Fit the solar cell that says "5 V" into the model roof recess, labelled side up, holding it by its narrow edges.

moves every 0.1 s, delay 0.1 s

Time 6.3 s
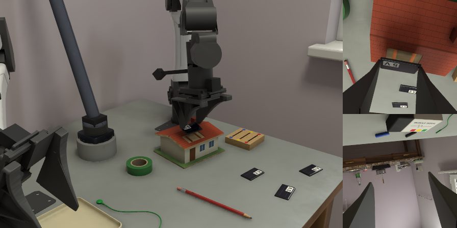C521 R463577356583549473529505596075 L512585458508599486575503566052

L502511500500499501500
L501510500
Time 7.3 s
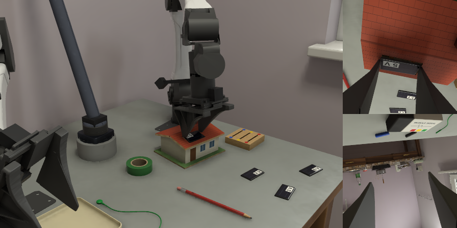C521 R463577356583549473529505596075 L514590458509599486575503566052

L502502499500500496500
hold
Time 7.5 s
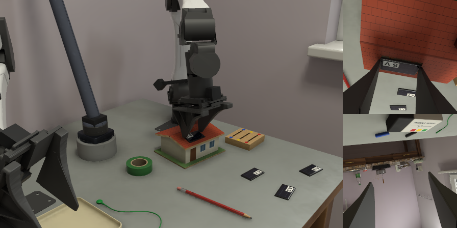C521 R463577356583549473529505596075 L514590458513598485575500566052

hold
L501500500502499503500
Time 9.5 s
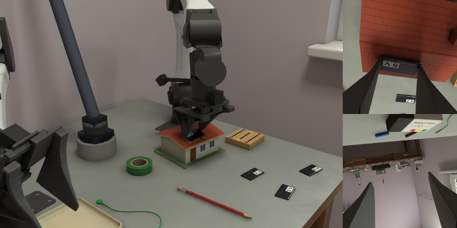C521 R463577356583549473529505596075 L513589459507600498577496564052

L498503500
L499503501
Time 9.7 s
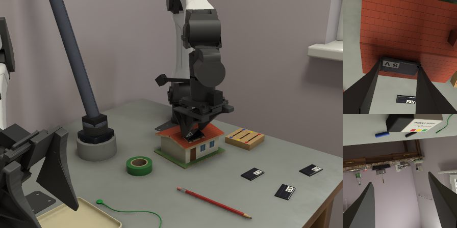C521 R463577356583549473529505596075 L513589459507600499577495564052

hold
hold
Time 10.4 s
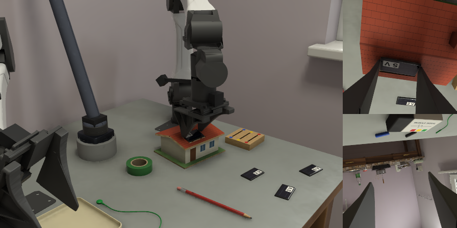C521 R463577356583549473529505596075 L513590459504600497576499565052

L505503497
L505502497499500499500
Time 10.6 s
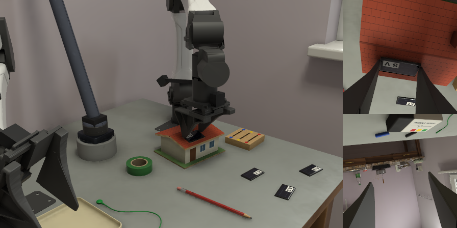C521 R463577356583549473528505596075 L514590458504600496576500565052

L504502497499500499500
L501501496498500498500
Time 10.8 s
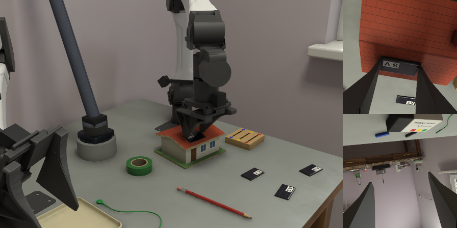C521 R463577356583549473529505596075 L515590458505600495576499565052

L500500496497500498500
L501500496
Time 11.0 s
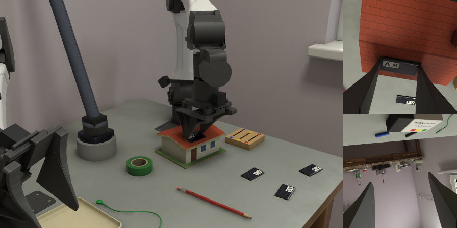C521 R463577356583549473529505596075 L514590458505600495576499565052

hold
hold
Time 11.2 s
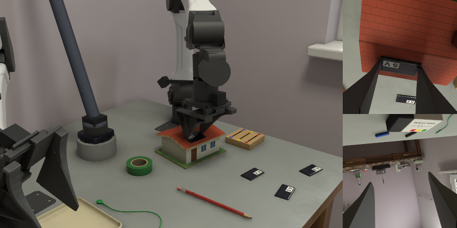C521 R463577356583549473529505596075 L514590458506600494576500565052

L501500496498500499510
hold
hold
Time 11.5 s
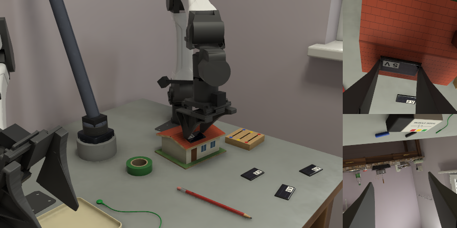C521 R463577356583549473529505596075 L514590458505600494576500565052

L501500498
L501496499499500499507
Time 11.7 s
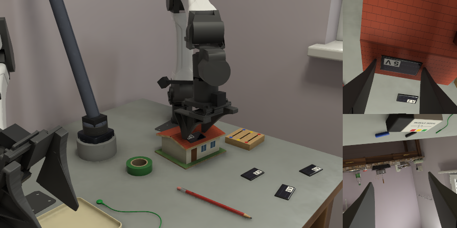C521 R463577356583549473529505596075 L514590457506600494576500565062

L501489500500500499500
L499480502
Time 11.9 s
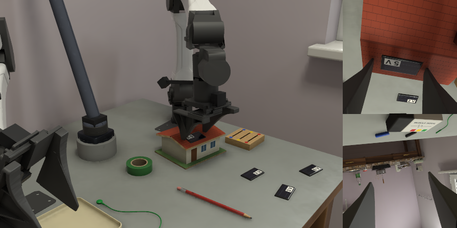C521 R463577356583549473529505596075 L514590457506600493576500565069

L496472505
L492470509
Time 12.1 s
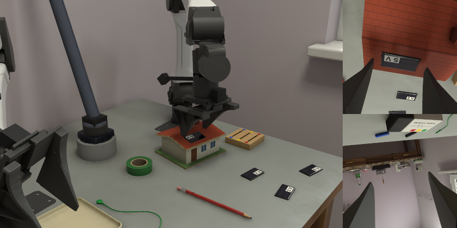C521 R463577356583549473529505596075 L514587458506600494576499565069

L490474512500500500500
L490482512
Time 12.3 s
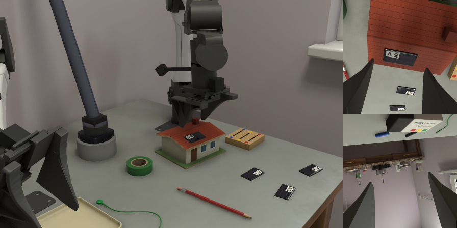C521 R463577356583549473529505596075 L513581459506600494576500565069

L493490509
L495494505
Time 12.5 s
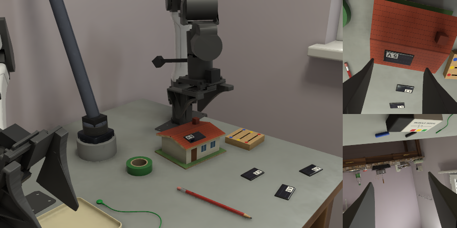C521 R463577356583549473529505596075 L511577462506600494576499565069

hold
hold
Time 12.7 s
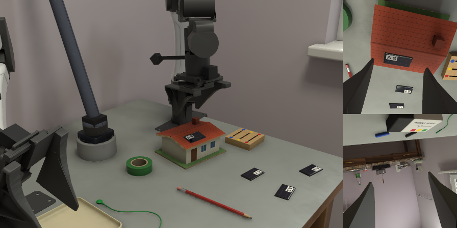C521 R463577356583549473529505596075 L510576463506600494576499565069

hold
hold
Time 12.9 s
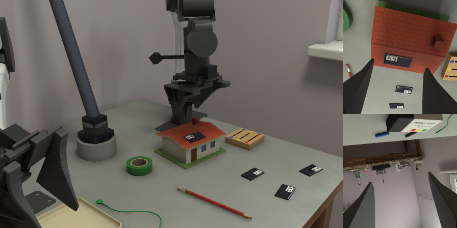C521 R463577356583549473529505596075 L509576463506600494576499565069

hold
hold
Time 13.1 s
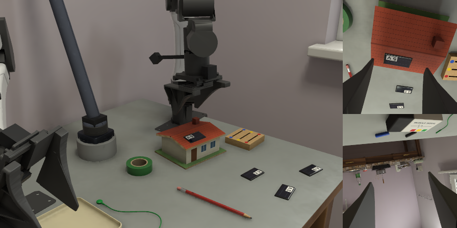C521 R463577356583549473529505596075 L509576463506600494576499565069

hold
hold
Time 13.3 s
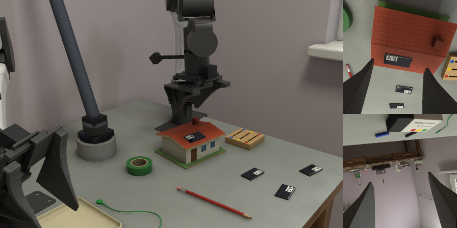C521 R463577356583549473529505596075 L509576463506600494576499565069

hold
hold
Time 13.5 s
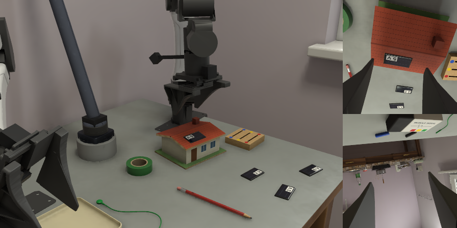C521 R463577356583549473529505596075 L509576463506600494576499565069

done
